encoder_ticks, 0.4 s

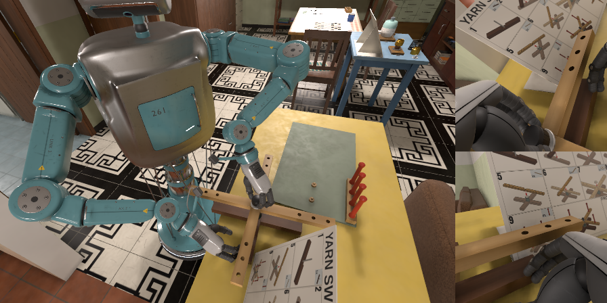R joints 61 36 -93 97 3 -34 129, 518 -43 31, 12 68 -72, 99 -17 1, 39, tips 15 20 124, 21 74 125, 5 74 125. L joints 97 23 -114 108 45 -71 103, 492 69 109, 0 0 -100, -100 -4 0, 23, tips 16 -27 124, 21 -65 125, 4 -66 124. Torso joints 363. Base. Camera 759 -207 678, -60 41 -69, 59 81 -4
2738,2461,986,3147,2082,1665,3514,39,15,20,124,21,74,125,5,74,125,3157,2305,749,3277,2561,1237,3219,23,16,-27,124,21,-65,125,4,-66,124,363,0,0,2048

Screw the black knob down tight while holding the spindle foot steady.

2739,2458,981,3139,2091,1667,3512,40,15,20,124,20,75,126,4,74,125,3246,2388,624,3236,2714,1711,2647,8,16,-41,120,21,-54,122,4,-63,124,363,0,0,2048
